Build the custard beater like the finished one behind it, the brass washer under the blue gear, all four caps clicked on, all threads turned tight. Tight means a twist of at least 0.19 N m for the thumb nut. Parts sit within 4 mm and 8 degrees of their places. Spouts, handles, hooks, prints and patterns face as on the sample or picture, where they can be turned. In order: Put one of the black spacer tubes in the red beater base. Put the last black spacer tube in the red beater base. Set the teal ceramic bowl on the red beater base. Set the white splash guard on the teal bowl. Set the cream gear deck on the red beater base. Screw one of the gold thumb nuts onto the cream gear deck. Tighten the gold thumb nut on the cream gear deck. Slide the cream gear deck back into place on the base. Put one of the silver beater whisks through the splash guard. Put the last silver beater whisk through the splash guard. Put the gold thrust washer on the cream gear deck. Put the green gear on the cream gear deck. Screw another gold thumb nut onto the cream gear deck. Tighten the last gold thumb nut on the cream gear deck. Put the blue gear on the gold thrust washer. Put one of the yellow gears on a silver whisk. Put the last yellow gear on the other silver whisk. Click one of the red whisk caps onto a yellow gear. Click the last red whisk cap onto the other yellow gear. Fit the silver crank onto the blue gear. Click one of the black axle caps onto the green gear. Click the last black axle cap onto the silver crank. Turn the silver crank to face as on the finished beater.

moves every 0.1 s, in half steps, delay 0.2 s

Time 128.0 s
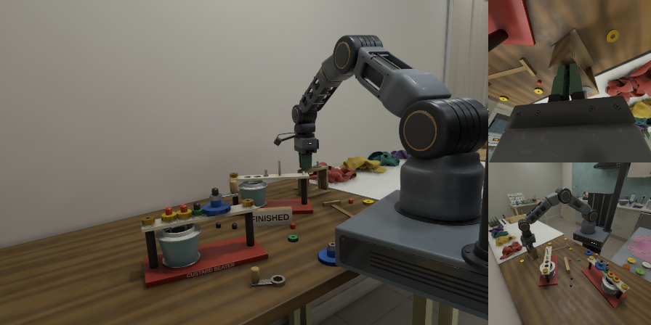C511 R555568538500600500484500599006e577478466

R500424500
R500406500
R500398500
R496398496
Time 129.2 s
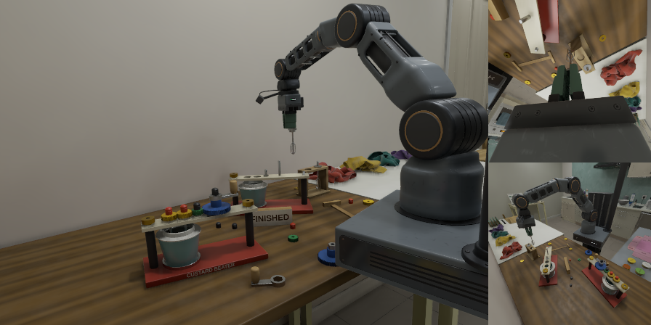C511 R538529527500600500483500599006e574463451

R412512445
R417520446500498500500
R427532453
R439540461
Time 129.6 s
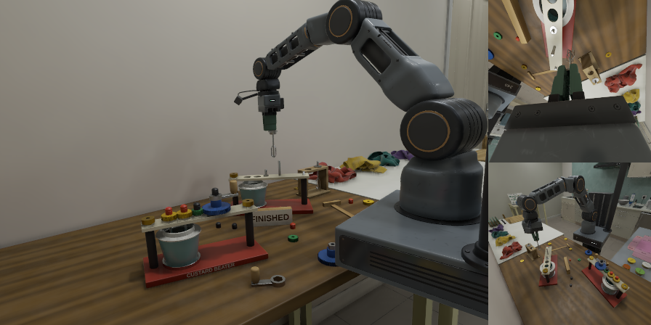C511 R519529515500600500482500598006e567462447

R462542476
R484536491
R497522497
R500508500
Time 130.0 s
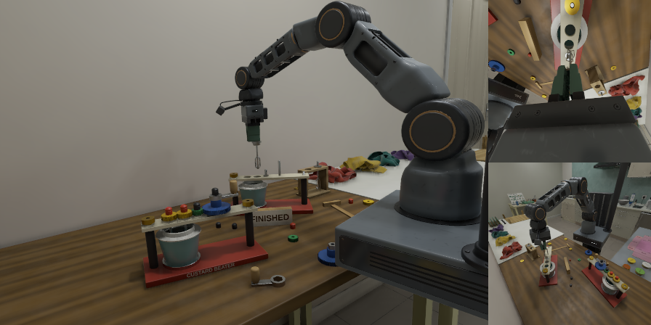C511 R506537506501600500482500598006e561465445

hold
hold
hold
hold
R500522500
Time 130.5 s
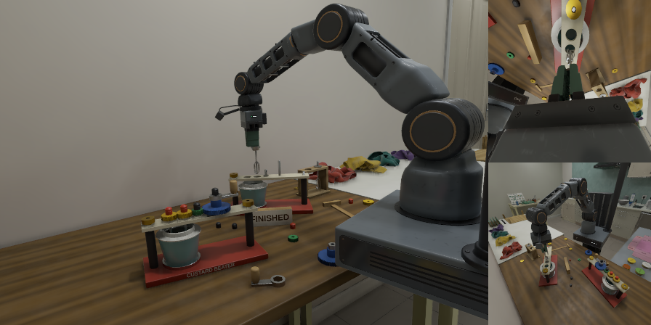C511 R506540506500600500482500598006e560465445

R500544500
R500562500
R500566500
R500568500
